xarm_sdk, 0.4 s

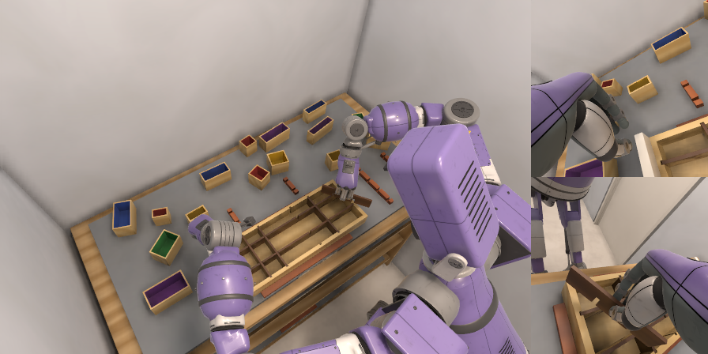R 421 -138 131, -2 -2 -100, -55 83 -1, 1, tips 16 41 123, 21 58 123, 4 55 121, -10 40 67. L 572 298 186, -1 0 -100, -100 0 1, 14, tips 14 -28 124, 21 -56 125, 4 -57 126, -10 -40 66. Base. Camera 147 492 1104, 42 -40 -81, -69 -72 0
right.set_servo_cartesian([421.4, -138.1, 130.8, -179.6, -1.9, -146.3])
right.set_gripper_position(7)
right.move_thumb(16.1, 40.8, 122.6)
right.move_index(21.3, 57.9, 123.0)
right.move_middle(3.7, 55.4, 120.9)
right.move_ring(-9.8, 40.3, 66.5)
left.set_servo_cartesian([572.4, 298.2, 185.6, 179.6, -0.2, -90.2])
left.set_gripper_position(124)
left.move_thumb(13.9, -27.7, 124.0)
left.move_index(21.0, -56.3, 125.1)
left.move_middle(3.7, -57.1, 125.8)
left.move_ring(-10.0, -40.2, 66.3)
base.move(0.0, 0.0, 0.0)

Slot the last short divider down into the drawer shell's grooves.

right.set_servo_cartesian([444.7, -35.6, 126.4, -180.0, -1.6, -170.0])
right.set_gripper_position(4)
right.move_thumb(17.3, 55.0, 116.9)
right.move_index(20.9, 51.8, 121.0)
right.move_middle(4.5, 49.9, 117.9)
right.move_ring(-10.3, 40.3, 66.4)
left.set_servo_cartesian([572.4, 298.3, 185.0, 179.7, -0.3, -90.3])
left.set_gripper_position(126)
left.move_thumb(14.0, -28.1, 124.8)
left.move_index(21.0, -56.5, 125.2)
left.move_middle(3.7, -56.9, 125.0)
left.move_ring(-10.0, -39.5, 66.3)
base.move(0.0, 0.1, 0.0)
